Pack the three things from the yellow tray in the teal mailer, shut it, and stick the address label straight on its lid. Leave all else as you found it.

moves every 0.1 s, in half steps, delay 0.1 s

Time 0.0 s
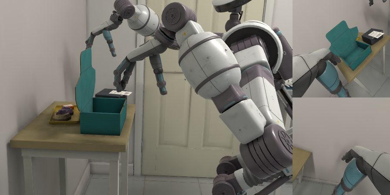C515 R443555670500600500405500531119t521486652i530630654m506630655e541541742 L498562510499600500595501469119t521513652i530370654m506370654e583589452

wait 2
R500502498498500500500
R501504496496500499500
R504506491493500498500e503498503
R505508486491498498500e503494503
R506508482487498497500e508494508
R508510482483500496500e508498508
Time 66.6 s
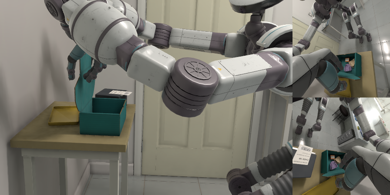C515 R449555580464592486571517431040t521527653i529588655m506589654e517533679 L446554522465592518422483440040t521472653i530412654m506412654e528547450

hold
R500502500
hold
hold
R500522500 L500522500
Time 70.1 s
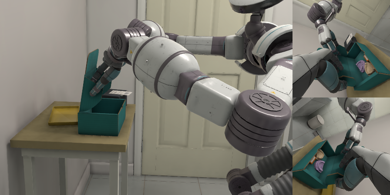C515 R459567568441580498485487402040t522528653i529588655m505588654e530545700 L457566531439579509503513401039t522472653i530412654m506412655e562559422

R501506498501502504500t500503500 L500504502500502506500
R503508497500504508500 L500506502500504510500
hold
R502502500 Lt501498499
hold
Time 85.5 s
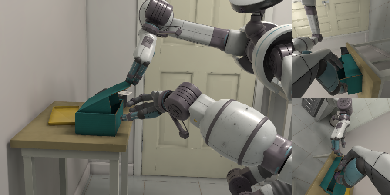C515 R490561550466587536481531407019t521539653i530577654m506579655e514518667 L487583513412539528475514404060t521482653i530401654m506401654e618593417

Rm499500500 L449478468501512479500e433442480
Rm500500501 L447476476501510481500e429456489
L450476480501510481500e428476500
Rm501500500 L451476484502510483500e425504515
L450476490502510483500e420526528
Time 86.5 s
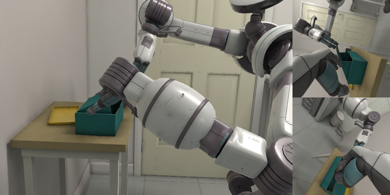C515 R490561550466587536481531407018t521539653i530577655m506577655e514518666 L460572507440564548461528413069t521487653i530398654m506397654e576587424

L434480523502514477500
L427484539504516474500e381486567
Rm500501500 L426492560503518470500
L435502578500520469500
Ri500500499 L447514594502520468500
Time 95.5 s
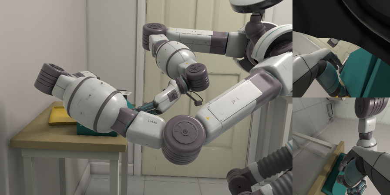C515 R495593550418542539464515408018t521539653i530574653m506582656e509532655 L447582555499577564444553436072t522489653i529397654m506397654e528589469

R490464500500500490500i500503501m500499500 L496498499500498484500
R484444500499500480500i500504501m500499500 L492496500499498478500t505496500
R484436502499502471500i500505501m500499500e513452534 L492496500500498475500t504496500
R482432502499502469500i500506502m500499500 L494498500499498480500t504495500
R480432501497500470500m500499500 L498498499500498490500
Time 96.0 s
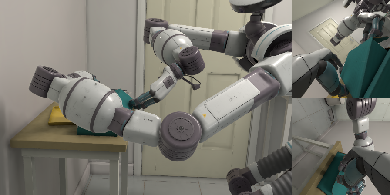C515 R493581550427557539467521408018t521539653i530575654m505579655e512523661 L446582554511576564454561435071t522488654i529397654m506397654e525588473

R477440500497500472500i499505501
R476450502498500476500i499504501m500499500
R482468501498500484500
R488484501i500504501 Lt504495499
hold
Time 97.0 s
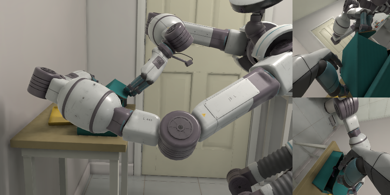C515 R488574550432563538469523408018t521539653i530577655m506577655e514519665 L445582554511576564455562435069t522486653i529396655m506397654e525588473

R469538501500500525500 L502512501
R463532501m500501500 L502516501
R464526503 L503518503t503498500
R474514502500500502500m500503501 L503516503t503500500i502504500
Ri500498499m500504501 Li502505500
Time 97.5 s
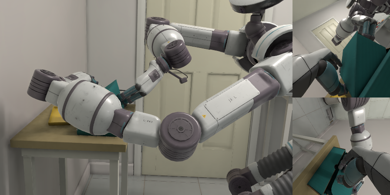C515 R480581551426555538467520408018t521539653i530580655m506575653e513525665 L445583554511575565455562436069t521484653i529393655m506397654e525589473

Ri500497499 Lt504501500i502506499
hold
Rm500504502 L502510501t504501500i501507500
R500504498500502500500 L502516501
R501506498 L502522500i501508500
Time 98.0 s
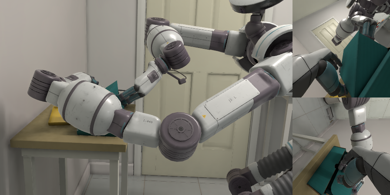C515 R480581551426554539467520408018t521539653i530578654m506577654e513525664 L446584554511575565456562436071t521486653i530394654m506397654e525589473

Rm499504502 L502526501t503501500i501509500
R501502498 L502528501t503500501i501510500
R504500499 L502528501i501511500
R506498499 L502528501i501513500
R506494500 L500528502t504499500i501514500
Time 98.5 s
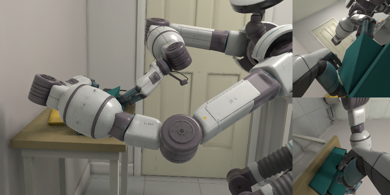C515 R482582550426555539467520408018t521539653i530578654m506578655e512526663 L446587554512575566455563436074t520488654i530391654m506397654e526591473

R504488501m499502501e501486498 L500530502i501516500
R492480500e502482501 L500530502494500501500i501517500
R475478500e503484505 L501528504t506498500i501519500
R459488502m500501500e504492507 L499522504i500516500
R455504503m500498499 L500512500
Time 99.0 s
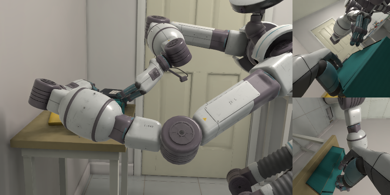C515 R480578550426554539466520408019t521539653i530578654m505580656e513523664 L446590554512575565455563436070t521488653i531399655m506397654e526592474

R468520502 L500512500i499511499
R480534501m500498499 Lt504497500
R489532499 Li499510499
R496526499
R502508500
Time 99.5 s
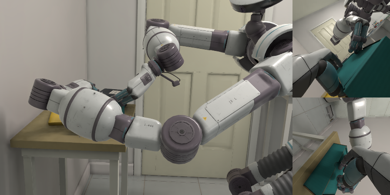C515 R474583551426554539466520408017t521539653i529576654m505577654e512527665 L446590554512575565455562436070t522488653i530398655m506397654e527591474

R505496503 Li499510499
R514470513i501501501e506472517 L498512500
R520444524e512458524 Li499509499e502502491
R517454520e511468520
R506480509 Lt503498501i500510500
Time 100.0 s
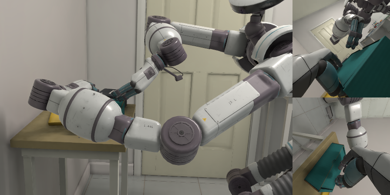C515 R478575554425554539466520408018t521539653i530577655m505577654e514521668 L446590554512575565454562436070t522487653i530398654m506397654e526591473

Li500509500
hold
Li500509500
hold
Rt500498501i500502501 Lt502499500
Rt500488503i499515503m501493495
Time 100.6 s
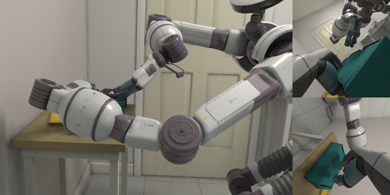C515 R478575554426554539466520408019t521538653i530578655m505577654e514521668 L446590554512575565455562436069t522487654i530397655m506397654e526591473

Rt500472503i496529502m502478471 Lt502499499
Rt500457499i494538499m503476450 Li500509500
Rt501464497i493537495m502489453
Rt501478497m501498473 Li500508500
Rt500489498m500500490 Lt501499500
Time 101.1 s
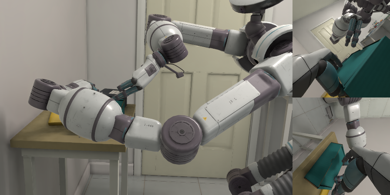C515 R478575554426554539466520408078t522492653i522627654m508554599e514521668 L446590554512575565455562436069t522487653i530397655m506397654e527591473

Rt500494498m500500494
hold
hold
R502502510484502502500t500506502i500496501 L494492501t501502500i500505500m500498500
R507504519468504506500t500510502i500493502 L490476502i500504500
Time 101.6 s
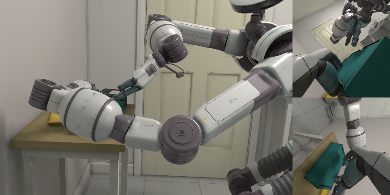C515 R478575554426555537466517408083t522487652i522627654m508554593e515523670 L446590554512575565455562436069t522487653i530399655m506396654e526591473

R509508529463504507500t500512501i500491501 L486464503496498501500t501503501m500498500
R511506528463504507500t499511500i499493499e523558568 L488460501494496501500t499502500i500496500
R510506524461504508500t500507500i500494498e528558561 L488462493492494502500t499501500i500494500
R510506522461504508500i500496498 L487468489490492502500i500494500
R511508526463506507500t500487498i500495499 L491474490488490501500
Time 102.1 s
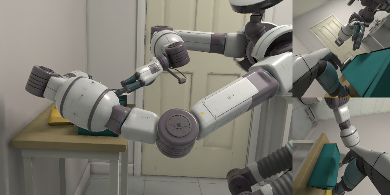C515 R480577560423561521462482409060t522503654i522612655m508554593e521538687 L442580553509579561457558431074t522490653i530396655m506395654e524585473

R511512528463506507500i500493500 L496480491486488501500
R511510526463504507500i500490500e538572552 L500478490484486502500i500499500
R510510524461504508500i500490500e542570551 L505480488482484502500
R510512524461506508500i500489500 L510484489482484502500
R508516525463506507500i500489500 L512484489482484502500
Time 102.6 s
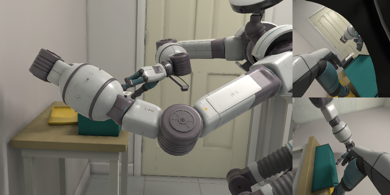C515 R483579566420560504460451423066t521490653i522599655m508554593e531557700 L442576550500587549466546418075t522490653i530394655m506395654e526580465

R509516527463506507500i501489500 L513486493482484502500
R509514529463504507500i501489500e553572540 L513486493482484502500t500497500i500501500m500502500e516478465
R512514530463504507500i501489500e555566538 L513486493482486502500t500494500i500505500m500505500e515476467
R512514530463506507500t500504501i500499500e556564533 L515486492482486502500t500491500i500508500m500508500
R512514530460506506500t500515502i501492498m500500497e557564529 L513488495482486502500t500489500i500510500m500510500
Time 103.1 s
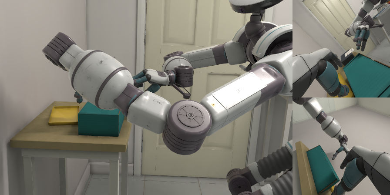C515 R486582572417555489460429442058t521490653i523583655m508554593e542571708 L445573547493594534476532408068t522486653i530397655m506398654e528576458

R512514532460506506500t500503500i500498500m500501500 L513490495482484502500t500489500i500511500m500511500
R513512534462506505500t500502499i500497501 L513490495482484502500t500490500i500511500m500511500
R513512534462506505500t500501499i500499501m500500501 L513488495483486504500t499491500i500511500m500511500
R513512536462506503500t500507499e557544521 L514490497482486502500t499491500i500511500m500511500
R516512539462506503500t500509500e554538519 L513490495482484502500t500491500i500511500m500511500
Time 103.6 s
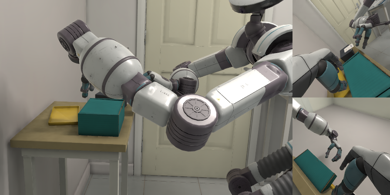C515 R489585580415546476461412472048t522499654i523580655m508555593e557586715 L448570545486598517489516402036t521471653i530414655m506415655e531571453

R517512541461506502500t500510500e554534519 L513490495482484502500t500490500i500506500m500505500
R517514541461506502500t500511500e553534515 L514492497482486502500t500497500i500505500m500505500
R516512546461506502500t500511500e553528515 L512490497482486502500t500497500
R516514548461506500500t500511500e552524518 L511494495482486502500i500503499m500501499
R515514552463506499500t500511500e550516518 L511492495482484502500t501493498i500505498m500502499
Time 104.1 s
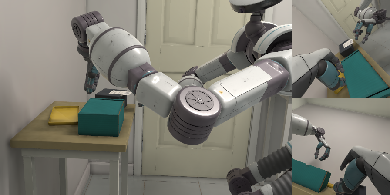C515 R494588592413534465461408509030t522517653i523579655m508554592e574595721 L451568543483598497504498400017t521462653i530425655m506425654e531564449

R511512551469506500500t500512500e546506519 L512492497482484502500t500498500i500500499m501500500
R495510547481504499500t500512500e534494520 L512492497480486503500t500498499i500501500m500501500
R481508538492502500500t500512500e519484520 L510492498482488502500t500495499i500503500m500502500
R483504523t500505499i501495499 L506496499488492503500t500492498i500506499m500503499
R492500508t501513497i502485496m500500497 L502498500496496501500i500504499
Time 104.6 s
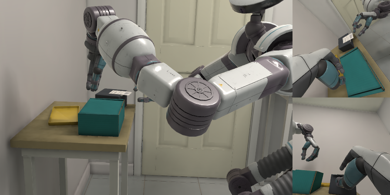C515 R493590602412528462461411524012t522533653i524578655m508554592e582594727 L454566541481596480516483403006t522454652i530430653m506427654e530558449

Rt499502500i499501500m500500501 Lt499505502i500495501m500498501
Rt499501500i499502501m500500501
Rt500506499i500498500m500500499
Rt500500501i500504501m500500501
Ri499505501m500500501
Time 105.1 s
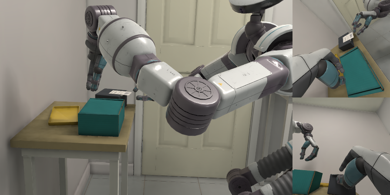C515 R493590602412529463461411524002t522541652i524573654m509554591e582594727 L454566541482596480517483403013t521459653i530425654m506425655e530558449

L499500502
hold
hold
hold
R488502501
R474504504
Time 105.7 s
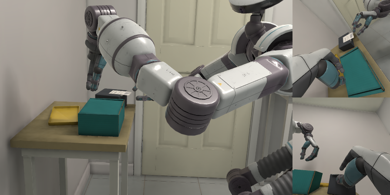C515 R493590602412529463461411524009t521537654i523579655m509554593e582594726 L454566542482596480517483403013t521459653i530425654m506425655e530558449

R467506508 L500500500
R467506508500498500500
R473502507
R477500506e492490502
hold
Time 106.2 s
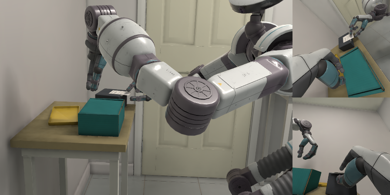C515 R485591604412528462461411524009t521537654i523579655m509554593e580593726 L454566542482596480517483403013t521459653i530425654m506425655e530558449

R496500501
hold
Rt500505500i501496500
Rt500507500i501494500
hold
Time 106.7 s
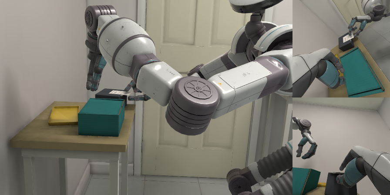C515 R484591604412528462461411524004t522541654i524576655m509554593e580592726 L454566542482596480517483403013t521459653i530425654m506425655e530558449

Rt500506500i501494500
Rt500505500i501495500
Rt500505500i501494500
Rt500506500i500494500
Rt500504499i500496499m500500499
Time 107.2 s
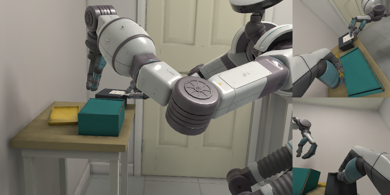C515 R484591604412528462461411524000t522548654i525569656m509554593e580592726 L454566542482596480517483403013t521459653i530425654m506425655e530558449

Rt501507497i501493497m500500497
Rt501511495i502488495m500499496
R500496500t501511496m500500496
R502490501i502487496m500500496
R506478500m500500496
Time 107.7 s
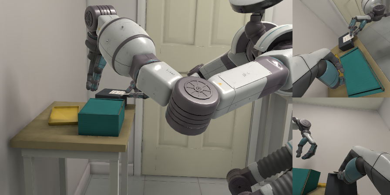C515 R484590604412528462461411524000t522550653i525568655m509554589e579592726 L454566542482596480517483403013t521459653i530425654m506425655e530558449

R510464500m500500496
R514448499t501511497m500500496e491480506
R512442497t501507498i501494498m500500496e487476507
R507452496t500504499i500497499m500500496
R502476500m500501498
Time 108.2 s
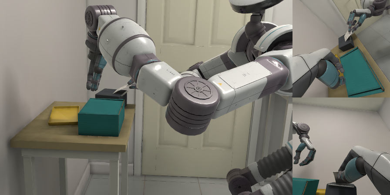C515 R486578603412529462461411524000t521550653i525566655m509554581e578588728 L454566542482596480517483403013t521459653i530425654m506425655e530558449

Ri501496498
hold
R500500500
R492496477500498500500
R478490437497494497500e446524456
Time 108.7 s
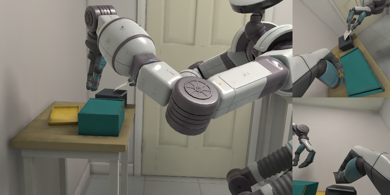C515 R486577603412529462461411524000t521550653i525567655m509555581e578587728 L454566542482596480517483403013t521459653i530425654m506425655e530558449

R466488407497492495500e419534434
R463488396497490495500t501504499m500500501e415534422
R466490397497490495500t502505498i501494498m501500500e418530422
R466490399495490495500t502507498i501493498m500500499e424524420
R467498401494490493500t501508497i501491497e432522420
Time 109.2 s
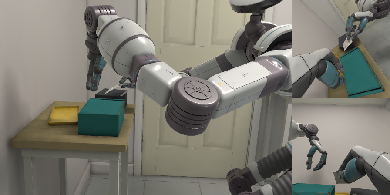C515 R477574577417531453455414524000t521550653i525567655m509555581e556596708 L454566542482596480517483403013t521459653i530425654m506425655e530558449

R465504404494488493500t501509497m500501498e441522422
R467510403495488495500t502510496i502490496e448520422
R468512405495490495500t502510497e451518421
R472508422497492497500e461512434
R483504451e475508459
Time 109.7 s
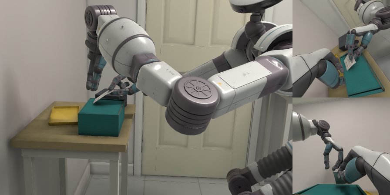C515 R469576554423532445449417524000t521551653i526566654m509556579e544600691 L454566542482596480517483403013t521459653i530425654m506425655e530558449

R493502479e489502480
R499500494t502508497i501492497
Rt501504499i500495499
Rt501503499i500496499m500499501
hold
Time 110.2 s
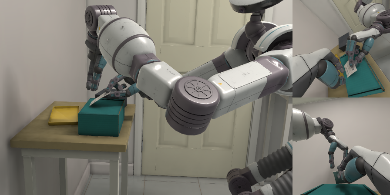C515 R467576549423532444449417523000t521550653i525566655m509556579e541601685 L454566542482596480517483403013t521459653i530425654m506425655e530558449

R502506500498500499500m500499502 L500516506
R504512499496502499500 L498546517
R503518497496504499500 L497564519
R500518498 L497560511
R498512499 L499544502500500500500
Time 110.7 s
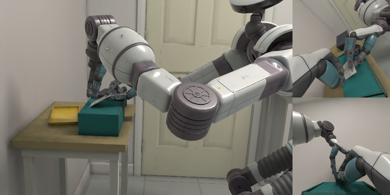C515 R468579549423532445448418526000t521550653i525566655m509555581e542604684 L453575545482596480517483403014t521459653i530425654m506425655e530562450

R496504501 L502530500
R494500500 L502522500
R492500500 L500518500e505502495
R492500500 L500516500
L500514498
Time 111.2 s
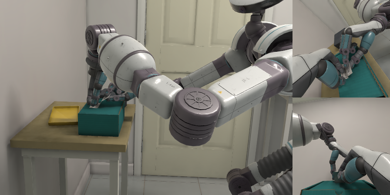C515 R466580549423531445448418526000t521550653i525566655m509555581e542605684 L453581545482596481517484403012t521459653i529427654m506425655e532565449

hold
Li501496502
hold
Rt501502499i500498499 Li501495502
Rt500501500i500499500
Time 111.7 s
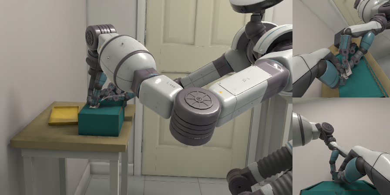C515 R466580549423531445448418526000t521550653i525566655m509555581e542605684 L453581545482596481517484403012t521459654i530427654m506425655e532565449

Rt500499500i500501500 Li501494502
Ri500501500
Rt500499500i500501500 Li501493503
Rt500498500i500502500
Rt500494500i499505500m500500501 Li500492502
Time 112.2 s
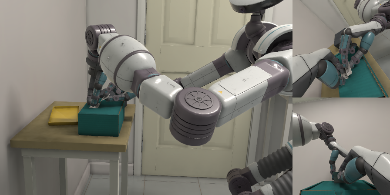C515 R466580549423531445448418526000t521549653i525568655m509555581e542605684 L453581545481596481517484403013t521459654i530427654m506425655e532565449

Rt500491500i499507500m500499506
Rt500491500m500500507 Li501491502
Rt501492500m500498505 Li501491502
Rm500499504 Li501490502
Rt502497501i500501500m499499504
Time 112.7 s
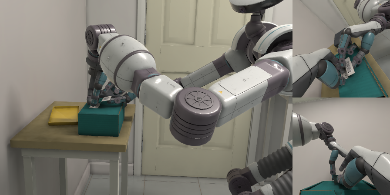C515 R466580549423532445448418526006t520538653i524575655m509553588e542605684 L453581545482596481517484403013t521459654i530427654m506425655e532565449

R510500500e499496502
R533498500t502500501m500501502e503500503 Li501490503
R552492501t502494500i499506500m500501502e510506506 L502506500
R562488507t501493500i499509500e515508511 L504490499
R557482521t499492500i498511500e516502523 L518488499i500490502
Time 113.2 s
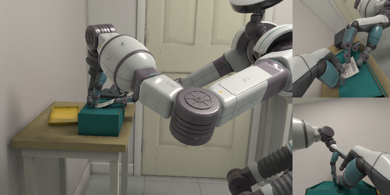C515 R476578549423532445448418526014t522533653i523580655m509554593e544605685 L454580544482596481517484403016t521459654i530421656m506425655e532565449

R551478539t499492500i498511500e520494538 L539494500i500496501
R542476553t499491500i498511500e525486551 L543510499i499505499
R535472564t500489500i499511500e532476562 L529522499i500508498
R524472570t500489500i499511500e536468571 L512516499i500507498
R513470577t500488500i500511500e538460577 L506496499i500504499
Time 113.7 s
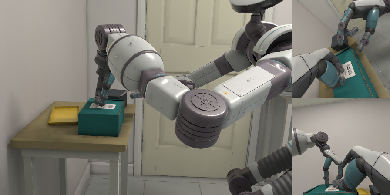C515 R486572562423531445449418526034t521520653i521596655m508554593e549603695 L461581545481596481517484403015t521459654i530424655m506425655e535565446

R507470579t500489500i500511500e540454579 L516486498
R503466580t500489500i500511500e544450578 L537490499
R504472559t500489500i500511500e537460559 L543506498i500499500
R503486530t500488500i500511500e519480528 L529522499i500499500
Rt500488500i500510500 L510524500
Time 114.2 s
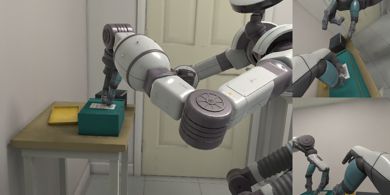C515 R488564580423531445448418526064t521501654i521616655m508554593e560591715 L468581544481596480517483403014t521459654i530425654m506425655e538565442

Rt500489499i500510499
R496502499t501490498i501509498
Ri501506498
Li501497502
Ri500503499 Li501496502
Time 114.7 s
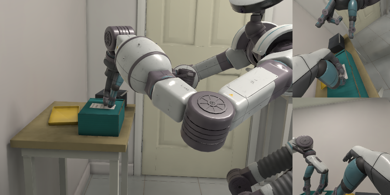C515 R488565580423531445448418526082t522487652i522625654m508554593e560591715 L468582545482596481517484403013t521459654i529427654m506425655e538566442

Rt500499500
Li501495502
hold
hold
L500478490t500502500i501492501m500497500
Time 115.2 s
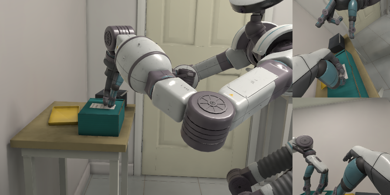C515 R488565580423531445448418526085t522486652i522628653m508554593e560591715 L468581544482596481517484403013t521459654i530427655m506425655e538566442

L499446480t500506500i501487501m500494500
L497430462t500509500i500488500m500491500
L498440445t500511500i499492499m500490500
L497452431t500511500i499493499m500489500
L496458425t500511500i500492500m500489500
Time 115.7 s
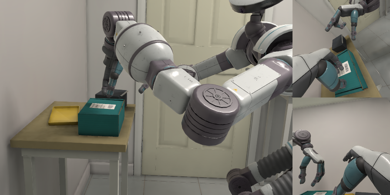C515 R488565580423531445448418526085t522486652i522628653m508554593e560591715 L468568533481596480517483403039t521471654i530411655m506412655e541560438

L497462422t501511500i500490500m500489500e532474465
L497462422t501512500i500490500m500489500e533472467
L497462420t500512500i500489500m500489500
L497462420t500512500i500489500m500489500
L497464420t500511500i500489500m500489500
